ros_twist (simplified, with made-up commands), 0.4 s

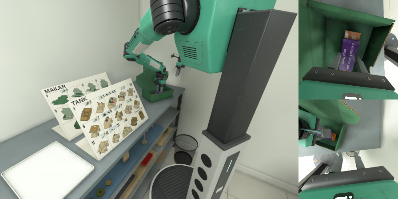R 570 -216 199, 13 8 -99, 61 -80 1, 37. L 577 -40 51, 0 0 -100, -99 -14 0, 47. Base. Camera -410 548 547, 80 -40 -45, -43 -90 3

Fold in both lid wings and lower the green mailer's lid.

right_twist: {linear: {x: 0.000, y: 0.000, z: 0.000}, angular: {x: 0.00, y: 0.00, z: 0.00}}
right_gripper: {position: 0.037}
left_twist: {linear: {x: 0.001, y: 0.001, z: 0.012}, angular: {x: 0.00, y: 0.00, z: 0.00}}
left_gripper: {position: 0.063}
cmd_vel: {linear: {x: 0.000, y: 0.000}, angular: {z: 0.000}}
